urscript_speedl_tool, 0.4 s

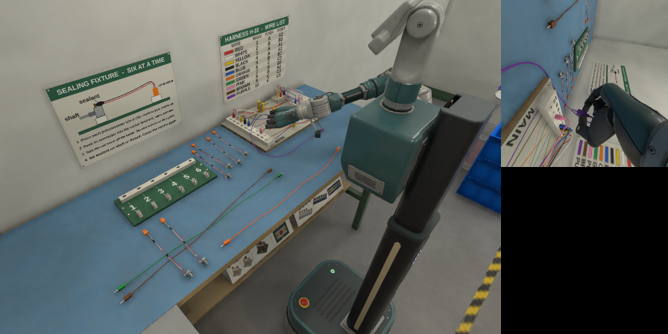R 70 700 1095, -62 50 60, -74 -11 -67, 0, tips 19 35 107, 19 55 108, 7 46 62, -10 44 56, -22 42 51. Base. Camera 1608, -1 65 76, 100 1 0

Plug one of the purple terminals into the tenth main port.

speedl(in_tool([0.061, -0.012, 0.040, 0.05, -0.03, -0.05]), a=5)
rq_move(255)
set_thumb([0.000, 0.000, 0.000])
set_index([0.000, 0.000, 0.000])
set_middle([0.000, 0.000, 0.000])
set_ring([0.000, 0.000, 0.000])
set_little([0.000, 0.000, 0.000])
set_base([0.000, 0.000, 0.000])
